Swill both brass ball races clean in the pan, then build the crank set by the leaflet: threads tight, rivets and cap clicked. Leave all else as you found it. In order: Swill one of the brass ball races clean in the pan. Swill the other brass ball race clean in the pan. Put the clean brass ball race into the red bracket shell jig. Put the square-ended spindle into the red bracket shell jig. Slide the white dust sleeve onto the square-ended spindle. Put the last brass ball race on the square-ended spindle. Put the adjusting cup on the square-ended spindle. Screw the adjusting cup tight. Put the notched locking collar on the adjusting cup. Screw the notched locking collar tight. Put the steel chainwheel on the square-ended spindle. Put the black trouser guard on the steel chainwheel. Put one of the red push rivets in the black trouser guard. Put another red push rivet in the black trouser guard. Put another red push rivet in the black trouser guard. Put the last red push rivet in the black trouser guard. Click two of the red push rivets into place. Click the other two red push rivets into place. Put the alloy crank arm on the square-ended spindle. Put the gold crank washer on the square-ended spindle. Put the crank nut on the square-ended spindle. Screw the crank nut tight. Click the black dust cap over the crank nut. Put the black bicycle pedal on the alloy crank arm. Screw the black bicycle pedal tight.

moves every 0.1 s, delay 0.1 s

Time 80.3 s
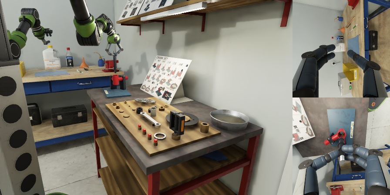C518 R442525574500600502408500462004t500489629i512510630m488511630e426493483 L318495601498530595500595470030t500524645i512477646m488477646e320511482

hold
hold
R500499498
hold
hold
R500503497499501501500
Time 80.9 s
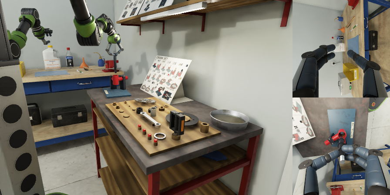C518 R443526574500600502408500462004t500489629i512510630m488511630e426493482 L318495601498530595500595470030t500524645i512477646m488477646e320511482

R500508496498503501500
R500516496
R500522497
R500526498499501500500
R500527498
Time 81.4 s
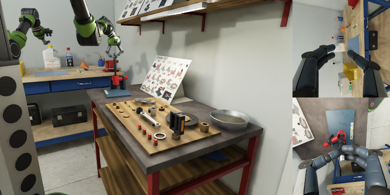C518 R443531573499600500407499464004t500489629i512510630m488511630e426494482 L318495600498530595500595470030t500524645i512477646m488477646e320511482

R500526498
R501524498
R501516499
hold
hold
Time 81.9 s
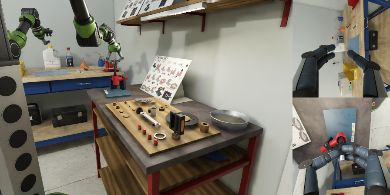C518 R443541573499600499407499464004t500489629i512510630m488511630e426494481 L318495600498530595500595470030t500524645i512477646m488477646e320511482

hold
R500498498
hold
R500499498500502500500
R500501498500505500500
R500502498500507500500
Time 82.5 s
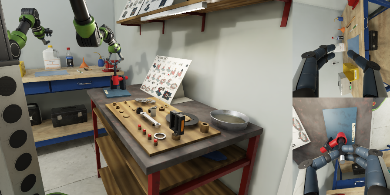C518 R443542573499600500406499466004t500489629i512510630m488511630e426494481 L318495600498530595500595470030t500524645i512477646m488477646e320511482

R500504498
R500504498
R501505498
R501505498
R501506498
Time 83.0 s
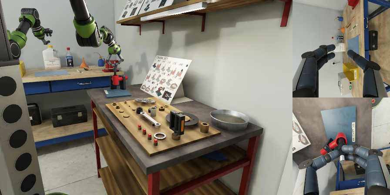C518 R443544573499600499404499471004t500489629i512510630m488511630e426494481 L318495601498530595500595470030t500524645i512477646m488477646e320511482

R501505499
R500505499
R500505499500500500500
R500505499
R500505498
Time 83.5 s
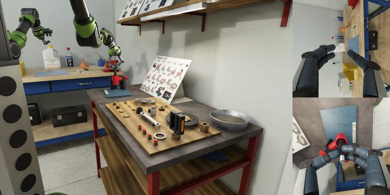C518 R443547573499600499404499471004t500489629i512510630m488511630e426494481 L318495601498530595500595470030t500524645i512477646m488477646e320511482

R501505498
R501506498
R501506498
R500505499
R500505499
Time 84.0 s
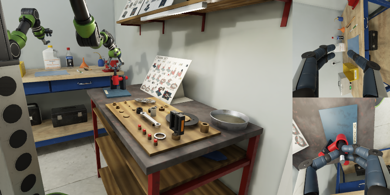C518 R443550573499600499404499471004t500489629i512510630m488511630e426494481 L318495600498530595500595470030t500524645i512477646m488477646e320511482

R500505499
R500505498
R501505498
R501505498
R501505499
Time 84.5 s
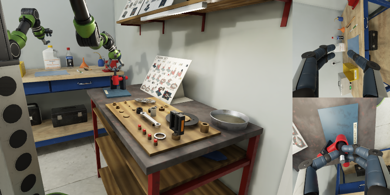C518 R443553573499600499404499471004t500489629i512510630m488511630e426494481 L318495600498530595500595470030t500524645i512477646m488477646e320511482

R500505499
R500505499
R500505498
R500504498
hold
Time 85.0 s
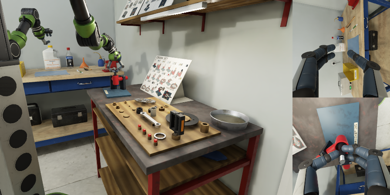C518 R443555573499600499404499471004t500489629i512510630m488511630e426494482 L318495601498530595500595470030t500524645i512477646m488477646e320511482

R500498498i500499500
hold
R501498499
hold
hold
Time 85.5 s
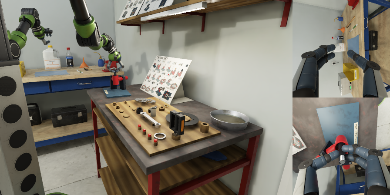C518 R443555573499600499404499471004t500489629i512510630m488511630e426494482 L318495601498530595500595470030t500524645i512477646m488477646e320511482

hold
R500499498t500503499m500496498
Rt500501500i500499500m500498499
Rt500499500i500501500m500501500
Rt500498500i500502500m500502500
Rt500497500i500503500m500503500
Rt500496500i500505500m500504500
Rt500494500i500508500m500507500
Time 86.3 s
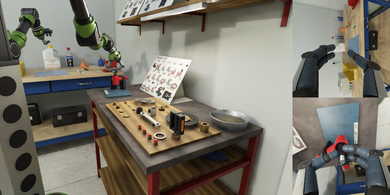C518 R443555573499600499404499471010t500486629i512512631m488513630e426494481 L318495600498530595500595470030t500524645i512477646m488477646e320511482

Rm500505500
Ri500504500
hold
Rt500499500
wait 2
R501488499
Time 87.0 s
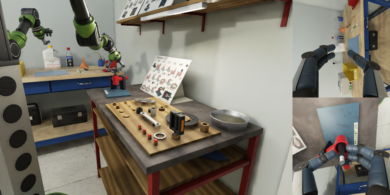C518 R443555573499600499404499471022t500480630i512519631m488519631e426494481 L318495600498530595500595470030t500524645i512477646m488477646e320511482

R501477498
R503469495
R506471488
R515479473
R524488457500501500500t500496500i500504500m500504500
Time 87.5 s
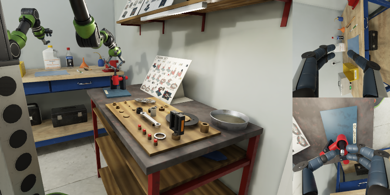C518 R444545570499600500404499471022t500480630i512519631m488519631e426496479 L318495601498530595500595470030t500524645i512477646m488477646e320511482

R531498444t500492500i500508500m500508500
R535503437500502500500
R536507435
R537510435499502500500
R536512436
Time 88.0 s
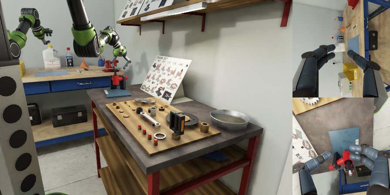C518 R457546546499600500404499472037t500472630i512527631m488527631e430507457 L318495600498530595500595470030t500524645i512477646m488477646e320511482

R536513436499502499500
R536514436
R536514436
R536515435500501500500
R536516436500502500500
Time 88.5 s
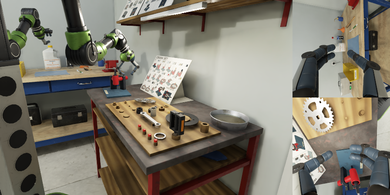C518 R472552520499600499403499474038t500472630i512527631m488527631e429513435 L318495600498530595500595470030t500524645i512477646m488477646e320511482

R535517436
R535517437500502499500
R534518437
R535519437
R535520437500502499500
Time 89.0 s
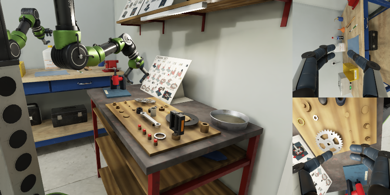C518 R486560495499600500403499476038t500472630i512527631m488527631e422514419 L318495600498530595500595470030t500524645i512477646m488477646e320511482

R535521437
R534522437500502499500
R534523438
R533526440
R531527444500501499500
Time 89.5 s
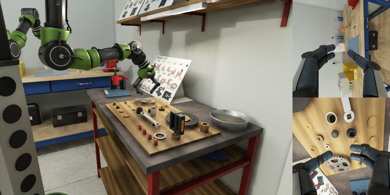C518 R500569469499600500402499478038t500472630i512527631m488527631e413512415 L318495600498530595500595470030t500524645i512477646m488477646e320511482

R524527455
R517524468
R510516481499501499500
R505508491
hold
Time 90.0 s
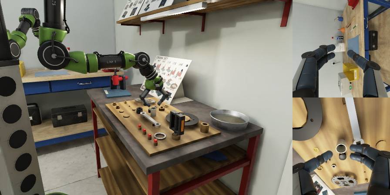C518 R506577457499600500402500479038t500472630i512527631m488527631e411512418 L318495600498530595500595470030t500524645i512477646m488477646e320511482

hold
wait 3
R499500500
hold
hold
hold
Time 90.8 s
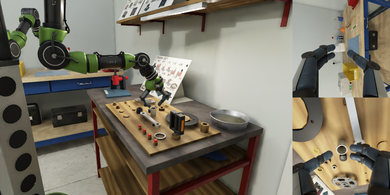C518 R506578457500600500402500479038t500472630i512527631m488527631e411512417 L318495600498530595500595470030t500524645i512477646m488477646e320511482

R499506500
R499512501
R499518501
R500518501
R499514500
hold
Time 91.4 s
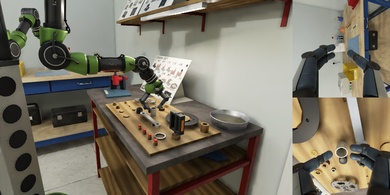C518 R506583457500600500402500479038t500472630i512527631m488527631e412513418 L318495600498530595500595470030t500524645i512477646m488477646e320511482

hold
Rt500504500i500496500m500496500
Rt500505500i500495500m500495500
Rt500505500i500495500m500495500
Rt500505500i500495500m500495500
